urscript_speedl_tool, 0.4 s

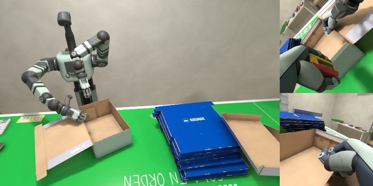R -329 648 764, 63 72 29, 64 -27 -72, 0, tips 29 55 86, 17 35 54, 5 34 54, -8 31 50. L -372 585 926, -1 100 5, -51 -5 86, 29, tips 13 -18 104, 18 -59 105, 4 -60 105, -10 -55 102. Base. Camera 766, -1 53 85, 100 1 0

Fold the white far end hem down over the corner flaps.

speedl(in_tool([-0.004, 0.000, 0.001, 0.00, 0.00, 0.00]), a=5) # right
rq_move(255) # right
set_thumb([0.000, 0.000, 0.000]) # right
set_index([0.000, 0.000, 0.000]) # right
set_middle([0.000, 0.000, 0.000]) # right
set_ring([0.000, 0.000, 0.000]) # right
speedl(in_tool([0.045, -0.048, 0.073, 0.00, 0.00, 0.00]), a=5) # left
rq_move(211) # left
set_thumb([0.000, 0.000, 0.000]) # left
set_index([0.000, 0.000, 0.000]) # left
set_middle([0.000, 0.000, 0.000]) # left
set_ring([0.000, 0.000, 0.000]) # left
set_base([0.000, 0.000, 0.000])
